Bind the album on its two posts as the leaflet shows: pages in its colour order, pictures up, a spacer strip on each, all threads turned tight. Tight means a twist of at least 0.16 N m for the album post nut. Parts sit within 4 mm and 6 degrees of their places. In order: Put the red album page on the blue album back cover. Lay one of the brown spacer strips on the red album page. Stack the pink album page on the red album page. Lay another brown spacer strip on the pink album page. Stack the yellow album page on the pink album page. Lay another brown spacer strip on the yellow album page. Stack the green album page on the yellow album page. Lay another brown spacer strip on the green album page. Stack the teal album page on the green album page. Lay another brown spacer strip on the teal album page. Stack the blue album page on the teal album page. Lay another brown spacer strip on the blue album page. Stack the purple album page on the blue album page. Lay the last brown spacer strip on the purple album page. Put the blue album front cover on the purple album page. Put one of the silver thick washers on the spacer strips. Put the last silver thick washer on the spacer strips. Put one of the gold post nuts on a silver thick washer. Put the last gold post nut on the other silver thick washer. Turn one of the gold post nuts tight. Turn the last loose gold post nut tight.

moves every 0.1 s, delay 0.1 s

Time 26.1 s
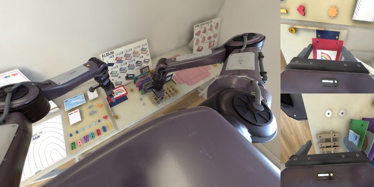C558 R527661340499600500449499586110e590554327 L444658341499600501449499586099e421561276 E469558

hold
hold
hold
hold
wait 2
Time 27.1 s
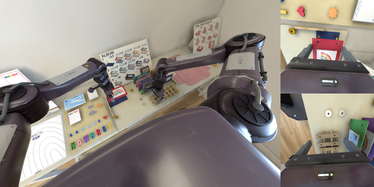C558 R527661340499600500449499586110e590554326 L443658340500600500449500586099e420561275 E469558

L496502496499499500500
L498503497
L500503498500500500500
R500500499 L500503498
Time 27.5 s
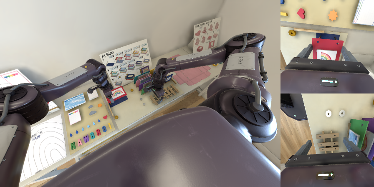C558 R527661340499600500449499586110e590554326 L442660340500600499448500585099e419562275 E469558

R500505499 L499503498
R499512499 L499505498
R499520499 L499510498
R500525500 L499517498
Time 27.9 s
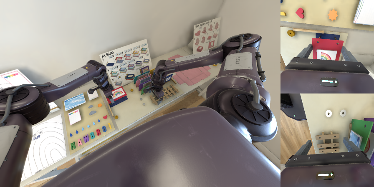C558 R527667341499600500449499586110e587556329 L441662340499600500448499586099e420563276 E469558

R500522500 L499527498
R499515500 L500534499
R499507500 L500535498
R499503502499500499478 L499535498500500499510
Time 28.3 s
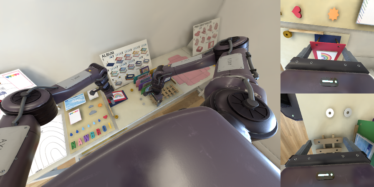C558 R526674342499600501449499586110e584559332 L441668342500600500448500585098e423567278 E469558

R499501502500500500500 L499502502
hold
R500498499500500500500 L499502500500500500500
R500497497
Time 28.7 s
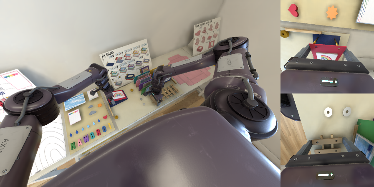C559 R527675341499600500449500586100e585558329 L441668341500600499448501585110e424567276 E469558

L501497496501500500489
hold
hold
hold
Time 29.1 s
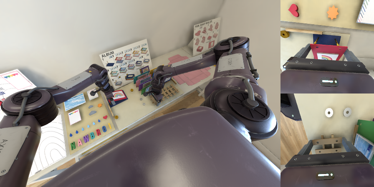C558 R527674341500600500449500586099e585558330 L441668341500600500448500585103e423567276 E469558

hold
L500495499500500500497
L500490500
L500489500
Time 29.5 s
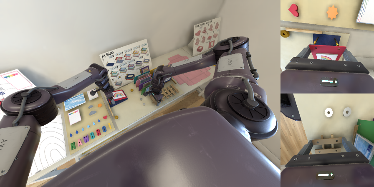C558 R527674340500600500449500586099e585558329 L442666341500600500448500585100e423566276 E469558

L500491499
L500494499
L499496499
hold
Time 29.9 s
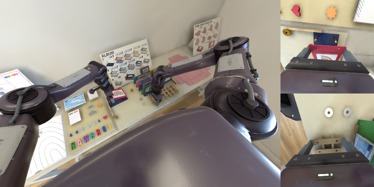C558 R527674340500600500449500586099e585558329 L442664342500600500448500585100e423565276 E469558

hold
L500499498500500500490
L500499498500500500490
L500499498500500500490
hold
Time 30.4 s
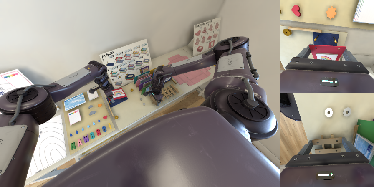C558 R527674341500600500449500586099e585558329 L442663342500600500448500585100e423565276 E469558

hold
hold
L500498498
L500491498
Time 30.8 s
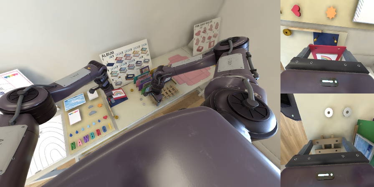C558 R527674340500600500449500586099e585558329 L442663342500600500448500585099e423565276 E469558

L500484498
L500483497502500496500
L502487497505500492500
L502493498506500489500
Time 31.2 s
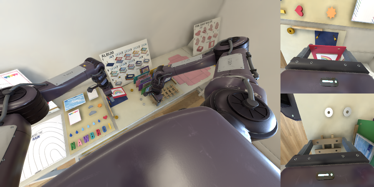C558 R527674340499600500449500586099e585558329 L442657342506600503448500585099e415561273 E469558

L503498498507500488500
L503501498508501487500
L503501498508501487500
L503500498507500489500
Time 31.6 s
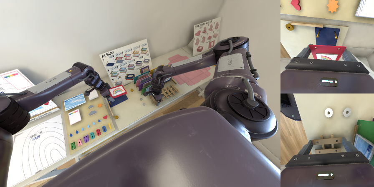C558 R527674341500600500449500586099e585558329 L444657342524596514449500586099e404565265 E469558

L503500497506500490500
L502500498504500492500
L501500498503500495500
L500499498502500497500
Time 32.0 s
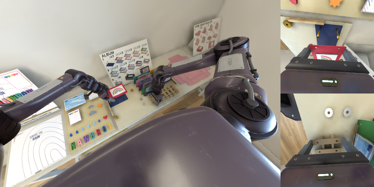C558 R527674341500600500449500586099e585558329 L445658341535592521449500586099e399568260 E469558

L500499499
L500499499501500499500
L501500498
hold
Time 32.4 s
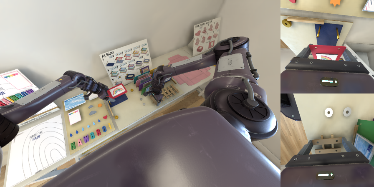C558 R527674341500600500449500586099e585558329 L445658341536591522449500586099e398569259 E469558

hold
hold
L497506497500501500500
L495512496500502500500
L495513495501502501500e503502503
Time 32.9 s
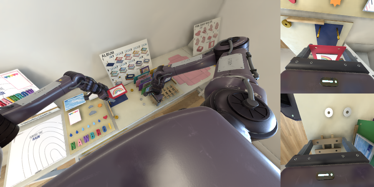C558 R527674341500600500449500586099e585558329 L444660341536591521450500586099e398570259 E469558

L496510496
L497506497
L498504498
hold
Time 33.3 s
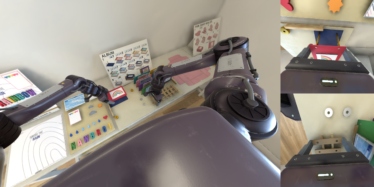C558 R527674341500600500449500586099e585558329 L443664340536591522451499587099e398571258 E469558

L500500498500501500500
hold
hold
hold
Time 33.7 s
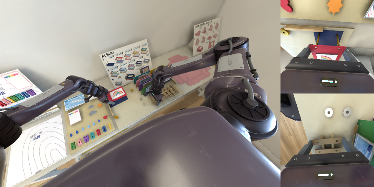C558 R527674341500600500449500586099e585558329 L443665340536591521452499588099e399571259 E469558

L499500499
L499500499500499500500
hold
L500501498
L499503498
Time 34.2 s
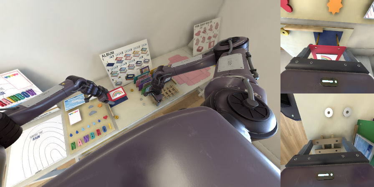C558 R527674341500600500449500586099e585558329 L443665340536591521451499587099e399571259 E469558

L500503499
L500503499
L500503498
L500502498
